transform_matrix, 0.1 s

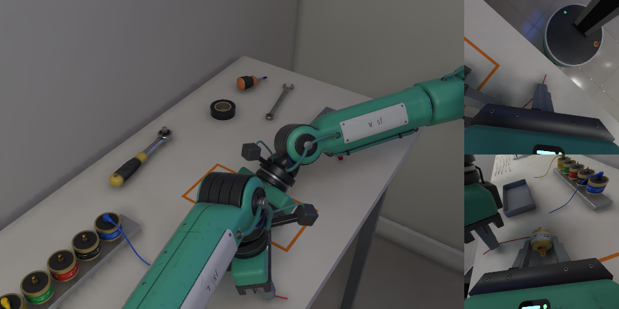R 605 -76 25, 15 80 -58, 98 -18 -1, 44. L 500 -30 23, -24 -14 -96, -52 86 1, 0. Camera 298 357 674, 44 -62 -65, -82 -57 0
right matrix: 0.110 0.983 0.146 0.605 0.566 -0.182 0.804 -0.076 0.817 -0.006 -0.577 0.025; gripper: 0.044
left matrix: -0.822 -0.517 -0.239 0.500 -0.498 0.856 -0.136 -0.030 0.275 0.007 -0.961 0.023; gripper: 0.000

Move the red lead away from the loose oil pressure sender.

right matrix: 0.109 0.983 0.150 0.605 0.567 -0.185 0.802 -0.075 0.816 -0.003 -0.578 0.025; gripper: 0.034
left matrix: -0.822 -0.517 -0.241 0.504 -0.498 0.856 -0.136 -0.030 0.276 0.008 -0.961 0.018; gripper: 0.014
